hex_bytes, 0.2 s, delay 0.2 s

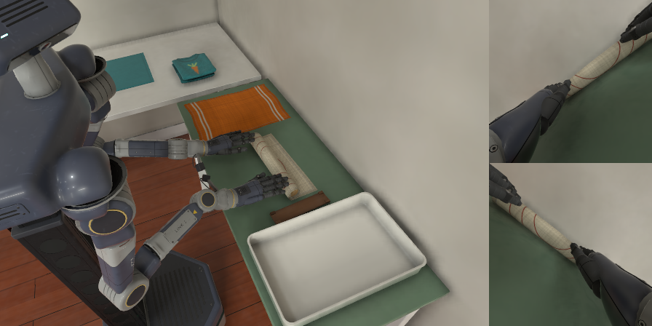R 9 896 685, 44 87 21, 79 -49 38, 29, tips 55 104 74, 27 142 99, 4 153 103, -18 145 98, -40 122 85. L -86 897 888, 45 87 21, -79 49 -37, 30, tips 56 -104 74, 27 -143 98, 5 -155 99, -18 -143 100, -40 -123 85. Base. Camera 1681, -4 72 69, 100 6 0

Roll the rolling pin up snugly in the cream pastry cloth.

8038117F5800800800B2B8008008008008008008008008008008008008008008008007EF7F8800800800B0B800800800800800800800800800800800800800800800800800800
